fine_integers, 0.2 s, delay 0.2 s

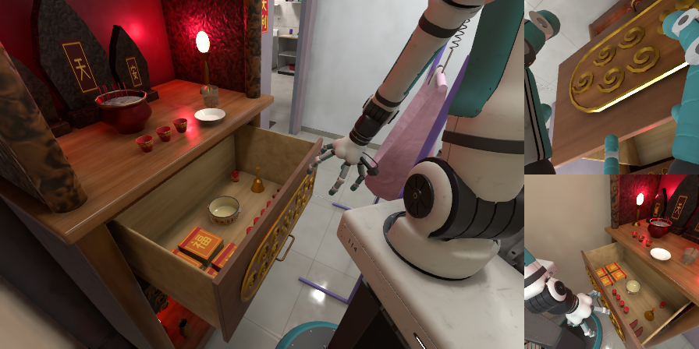R 12 -367 296, 23 -22 -95, 68 -67 31, 143, tips 0 -80 146, 76 -24 147, 47 65 147, -46 64 147, -75 -25 147. Camera 418 170 768, -23 -76 -61, -96 28 2
1158,-36657,29559,26216,10997,1797,14309,0,-8000,14634,7579,-2434,14654,4655,6457,14670,-4636,6401,14665,-7531,-2471,14685

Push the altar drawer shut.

1306,-36930,24324,26242,10997,1715,14325,0,-7910,14636,7611,-2486,14643,4646,6457,14667,-4613,6369,14646,-7561,-2490,14678
